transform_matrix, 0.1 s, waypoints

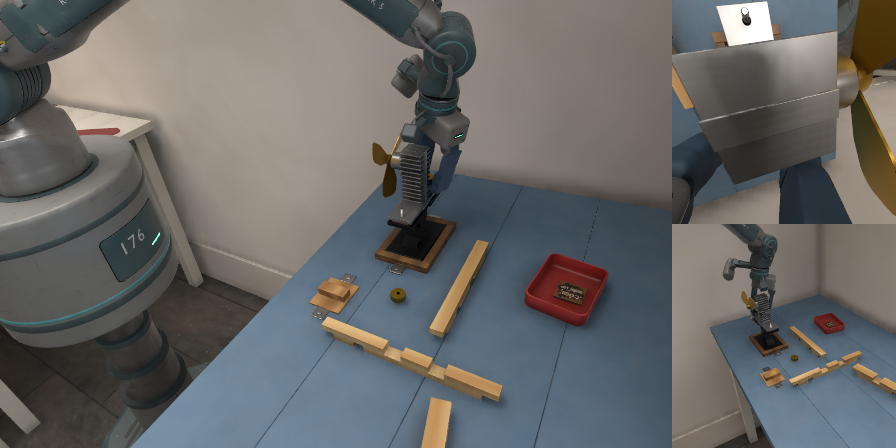R 659 225 920, -17 17 -97, -69 68 24, 34. Base. Camera 733 -510 1340, -28 77 -58, 96 25 -12
matrix: -0.704 -0.689 -0.169 0.659 -0.710 0.682 0.175 0.225 -0.005 0.243 -0.970 0.920; gripper: 0.034
base: 0.000 0.000 0.000

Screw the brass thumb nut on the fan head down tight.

matrix: -0.700 -0.694 -0.170 0.659 -0.714 0.677 0.175 0.225 -0.006 0.244 -0.970 0.920
base: 0.001 0.000 0.000
